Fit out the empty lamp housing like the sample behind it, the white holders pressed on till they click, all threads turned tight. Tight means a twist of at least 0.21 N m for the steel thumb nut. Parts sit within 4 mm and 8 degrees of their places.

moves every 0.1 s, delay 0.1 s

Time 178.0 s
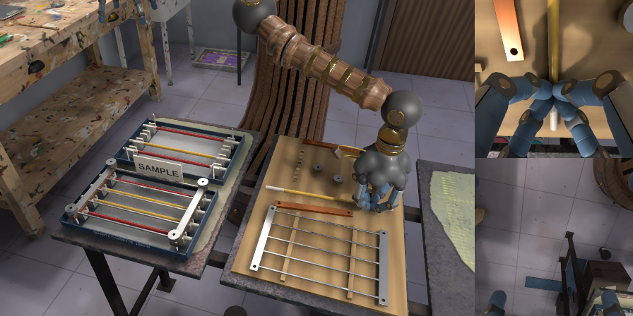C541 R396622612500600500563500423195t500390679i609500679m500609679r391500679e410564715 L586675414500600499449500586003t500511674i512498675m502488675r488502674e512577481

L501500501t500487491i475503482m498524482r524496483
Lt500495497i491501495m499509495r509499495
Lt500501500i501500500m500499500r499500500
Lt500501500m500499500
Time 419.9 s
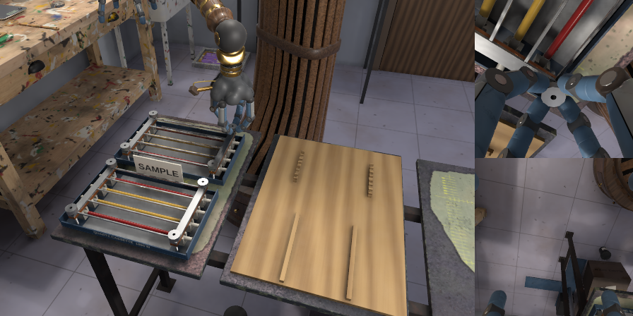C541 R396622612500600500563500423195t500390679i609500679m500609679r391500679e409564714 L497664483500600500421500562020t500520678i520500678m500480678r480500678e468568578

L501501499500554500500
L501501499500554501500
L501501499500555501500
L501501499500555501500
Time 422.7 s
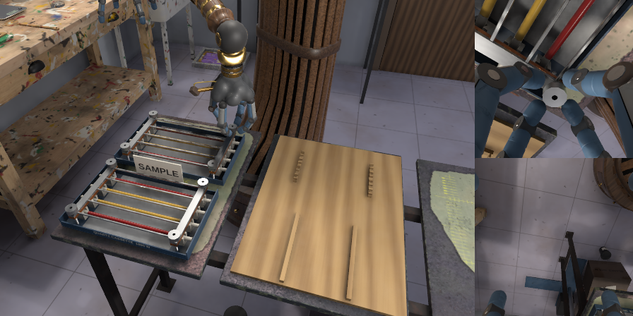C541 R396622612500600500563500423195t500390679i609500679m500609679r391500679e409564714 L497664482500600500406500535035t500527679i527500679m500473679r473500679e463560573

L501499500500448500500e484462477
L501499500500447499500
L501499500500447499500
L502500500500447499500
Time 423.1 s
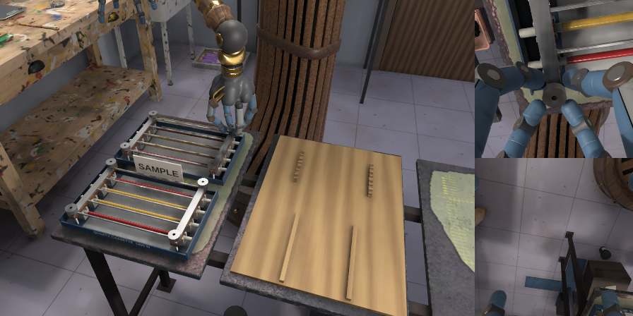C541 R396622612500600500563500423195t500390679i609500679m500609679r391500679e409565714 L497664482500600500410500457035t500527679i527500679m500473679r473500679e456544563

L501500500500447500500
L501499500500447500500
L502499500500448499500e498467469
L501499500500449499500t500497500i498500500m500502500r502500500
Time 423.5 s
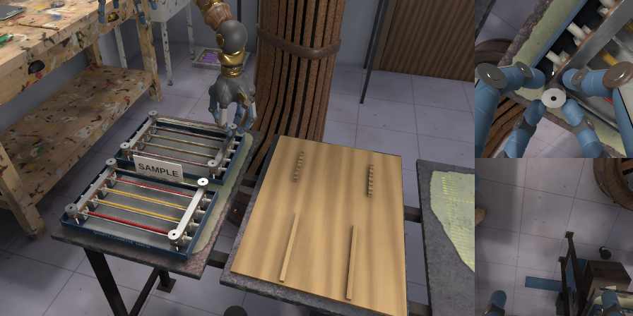C541 R396622612500600500563500423195t500390679i609500679m500609679r391500679e409564714 L497664482500600500479500402035t500527679i527500679m500473679r473500679e453526547

L501499500500456500500t500495500i495500500m500504500r505500500
L501500500500467500500t500495500m500504500
L501500500500482500500t500495500i495500500m500505500r505500500
Lt500495500i495500500m500505500r505500500
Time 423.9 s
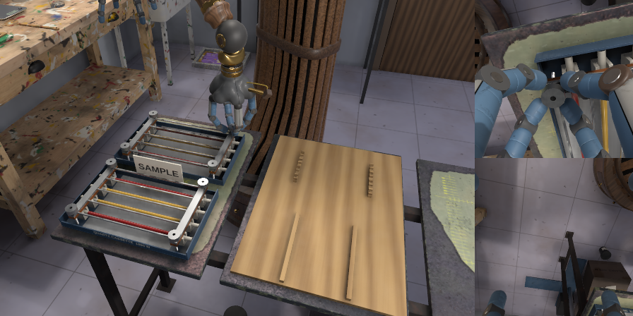C541 R396622612500600500563500423195t500390679i609500679m500609679r391500679e409564714 L497664482500600500533500406027t500523679i524500679m500476679r477500679e454519539

Lt500495500i498500500m500499500r505500500
Lt500497498i495500497m500505497r505500497
Lt500493495i488500493m500512493r511500493
Lt500490494i484500491m500517492r515500491
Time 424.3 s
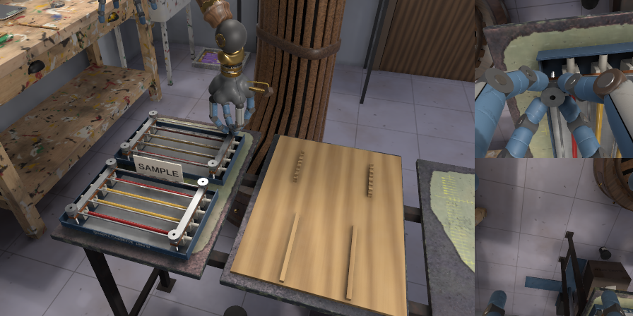C541 R396622612500600500563500423195t500390679i609500679m500609679r391500679e409564714 L497664482500600500538500407024t500520680i522500679m500477679r479500680e454518538

L502499501500502500500t500492495i488500493m500513494r512500493
L502499501500513500500i488500494
L502499500500527500500
L502499500500540500500t500491495i487500493m501513493r514499493
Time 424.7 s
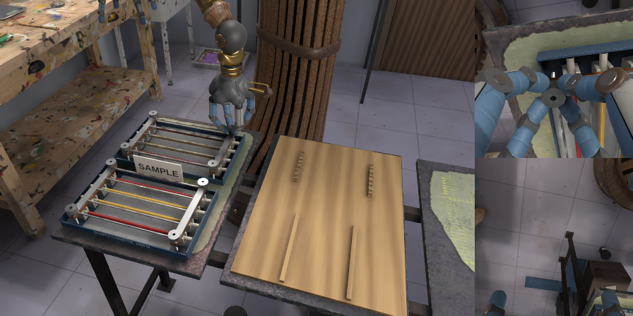C541 R396622612500600500563500423195t500390679i609500679m500609679r391500679e409564714 L497665482500600500530500405021t500520678i520500678m499479678r479501678e454519540

L501499500500549500500t500490494i486501492m502515492r516498491
L501499500500553500500t500489494i484501491m502516491r517498490
L502499500500554501500
L502499500500554501500r517498491
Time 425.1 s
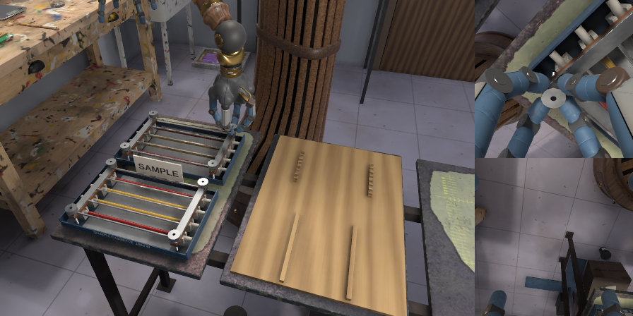C541 R396622612500600500563500423195t500390679i609500679m500609679r391500679e409564715 L497665482501600500462500407021t500519678i520500678m499479678r480501678e453531552

L502499500500554500500
L502498500500554500500e509531526
L502498500500554501500
L502499499500554501500
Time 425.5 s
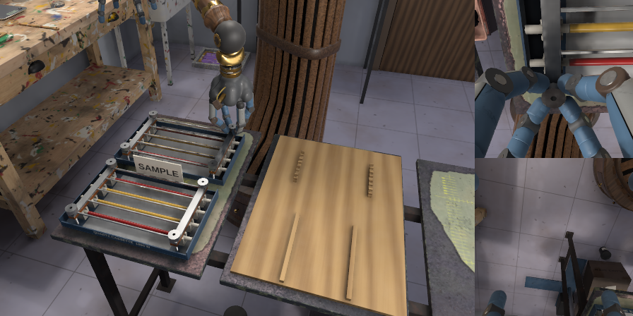C541 R396622612500600500563500423195t500390679i609500679m500609679r391500679e409564714 L497665482501600500406501465021t500520678i520500678m499479678r480501678e457546565

L502498500500554501500
L502498500500554501500i485502492m503515492r517497491
L502499499500554500500
L502498499500554500500
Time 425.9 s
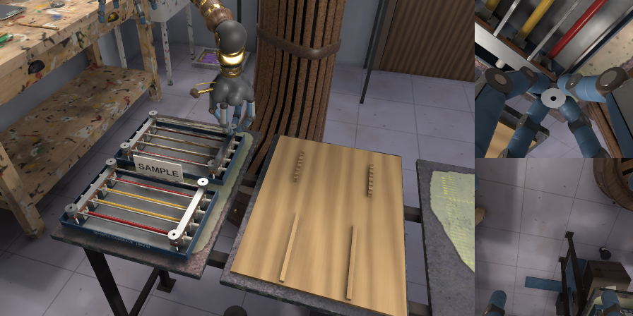C541 R396622612500600500563500423195t500390679i609500679m500609679r391500679e409564714 L497665482500600500416500554021t500520678i520500678m499479678r480501678e466566578

L502498499500554501500
L502499499500554501500
L502498499500554501500
L502498499500554501500
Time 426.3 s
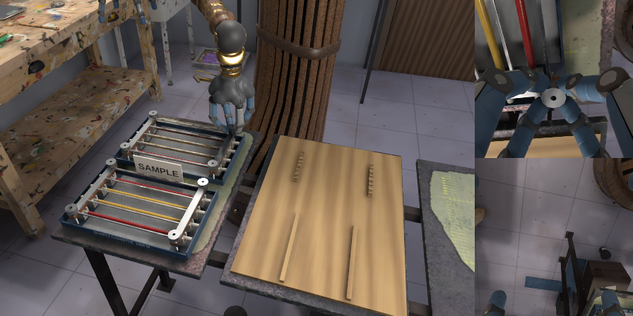C541 R396622612500600500563500423195t500390679i609500679m500609679r391500679e409564714 L497665483501600500472500596021t500520678i520500678m500479678r480500678e476579583

L502498499500554501500
L502498499500554500500
L501498499500554500500e539535499
L501498499501554501500
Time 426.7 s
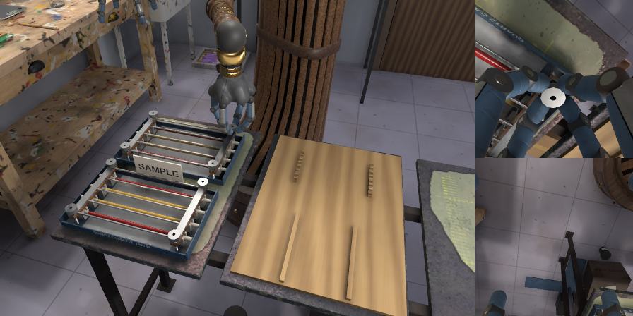C541 R396622612500600500563500423195t500390679i609500679m500609679r391500679e409564714 L497665483501600500551500586021t500520678i520501678m500479678r480500678e492596587

L501498499501552501500t500491495i488501493m501512494r513498493
L501498499500544501500t500497499i496500498m500504498r504499498
L501498499500534501500t500501500i501500500m500499500r499500500
L501498500500519501500t500501500i501500500m500499500r499500500
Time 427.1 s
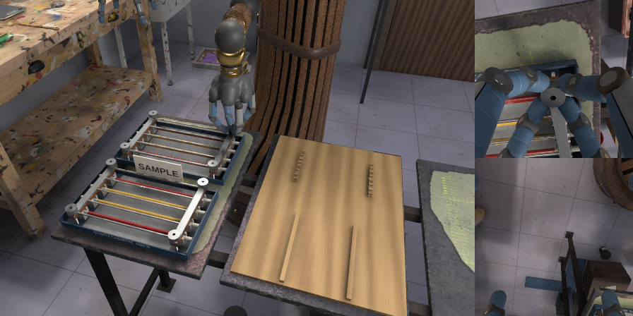C541 R396622612500600500563500423195t500390679i609500679m500609679r391500679e409565714 L497665482501600500598499521022t500521679i522500679m500478678r479500679e513612584

L502499500500504501500t500501500i501500500m500498500r498500500
L502500500500488500500t500502499i502500499m500498499r498500499
L501500499500473500500t500504500i503500500m500496500r496500500
L501499499500460500500t500503500i503500500r497500500
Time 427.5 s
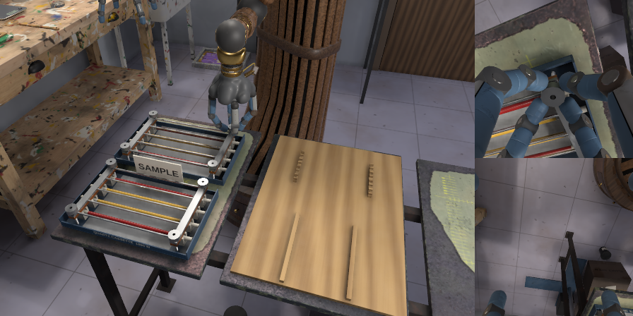C541 R396622612500600500563500423195t500390679i609500679m500609679r391500679e409565714 L497664482500600500598500518026t500522679i523500679m500477678r478500678e513612584

L501499500500450500500t500502500m500499500r497500500
L501500500500446500500t500501500m500499500r498500500e452462504
L501500501500446500500t500502500i501500500
L501499500500447500500i501500500
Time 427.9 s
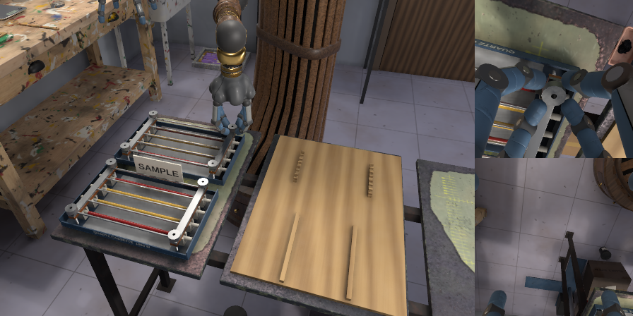C541 R396622612500600500563500423195t500390679i609500679m500609679r391500679e409564714 L497664482500600500564500577032t500526678i526500679m500474678r474500678e495599586

L502499500500446499500
L501499500500446499500
L501500500499447499500
L501500500499447499500
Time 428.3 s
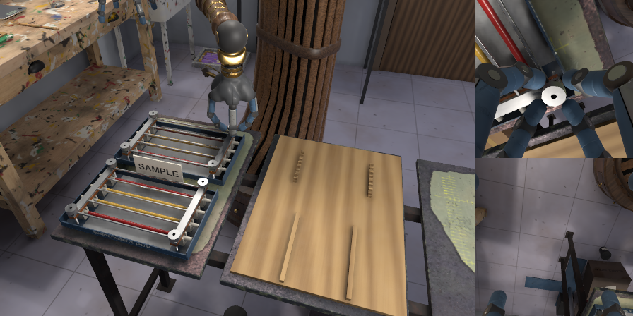C541 R396622612500600500563500423195t500390679i609500679m500609679r391500679e409564714 L497664482500600501487499599034t500527679i527500679m500473678r473500678e478582583

L501499500500446500500
L501499500500446500500
L501499500500446499500
L501499500500446499500e478459480
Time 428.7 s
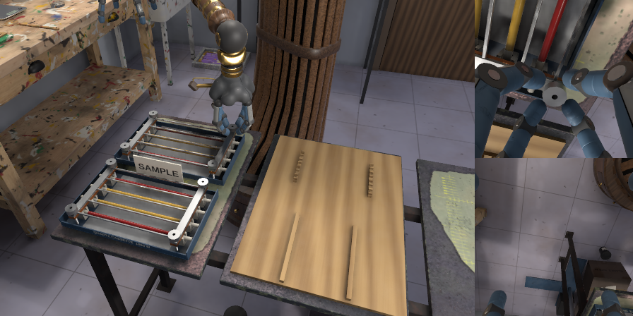C541 R396622612500600500563500423195t500390679i609500679m500609679r391500679e409564714 L497664482500600500419500558034t500527679i527500679m500473678r473500678e466565576

L501499500500446500500
L501499500500447500500
L502499500500447499500
L502499500500446499500
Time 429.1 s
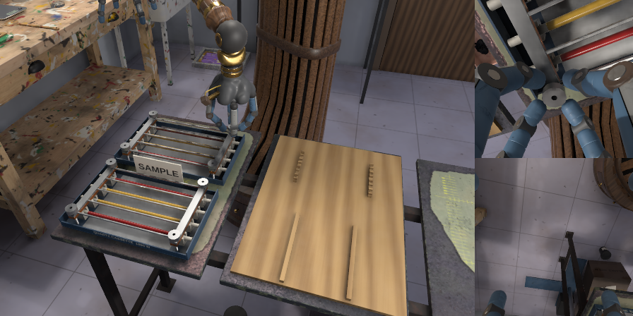C541 R396622612500600500563500423195t500390679i609500679m500609679r391500679e409564714 L497664482500600500402500480034t500527679i527500679m500473678r473500678e457548566

L501500500500446500500
L501500500500446500500
L501499500500446499500
L501499500500447499500e498465467
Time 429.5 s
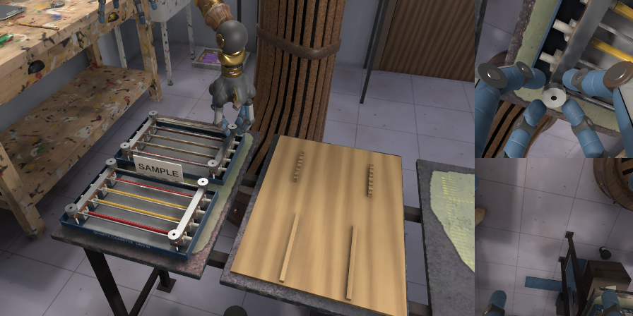C541 R396622612500600500563500423195t500390679i609500679m500609679r391500679e409564714 L497664482499600500448500415034t500527679i527500679m500473678r473500678e454533554

L501499500500448500500t500498500i498500500m500501500r502500500
L501499500500456500500t500496500i496500500m500504500r504500500
L502500501500467500500t500496500i496500500
L501500501500481500500t500496500i495500500m500504500r504500500
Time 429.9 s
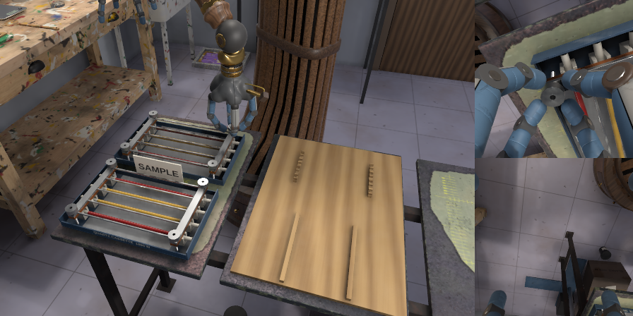C541 R396622612500600500563500423195t500390679i609500679m500609679r391500679e409564714 L497664482500600500527500404030t500524679i524500679m500475678r476500679e454518539

Lt500496500i495500500m500504500r504500500
Lt500496500i500499500m500499500r505500500
Lt500498499i496499498m500503499r503500499
Lt500494496i489500494m500510495r510500494
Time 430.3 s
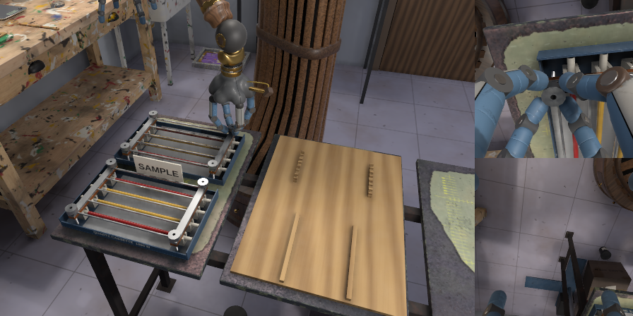C541 R396622612500600500563500423195t500390679i609500679m500609679r391500679e409564715 L497664482500600500537500407025t500522679i523500680m500476679r478500680e454517538

L502500500t500492495i486500493m500513493r512500493
L502500500500502500500m500512494
L502499500500513500500r511500494
L501499500500527500500
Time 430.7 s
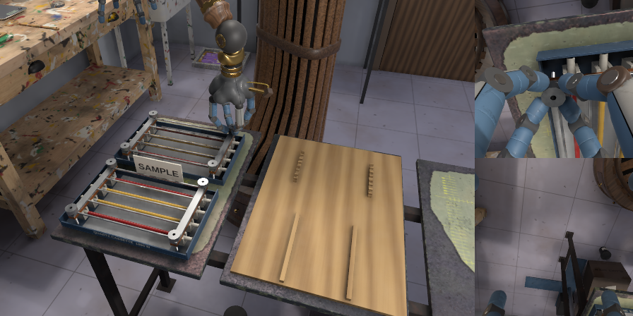C541 R396622612500600500563500423195t500390679i609500679m500609679r391500679e409564714 L497664482500600500533500406023t500521678i521500679m500478678r479500678e454518538

L501499500500540500500
L501499500500549500500t500492495i486501492m502513493r514498492
L502499500500553500500t500491495i484502491m502515492r515497492
L502499500500554500500t500490495i483502491r516497491
